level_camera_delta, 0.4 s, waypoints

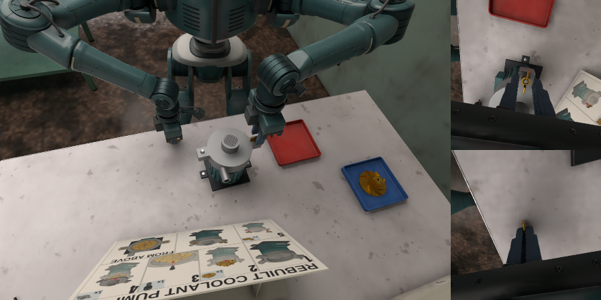R -116 684 428, -1 100 0, 29 0 -96, 3. L 124 537 357, 1 100 0, 27 0 -96, 23. Base. Camera 705, 6 86 50, 100 -7 0

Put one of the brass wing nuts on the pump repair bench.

R500501500499500499517 L500500500500500500478 B500500500
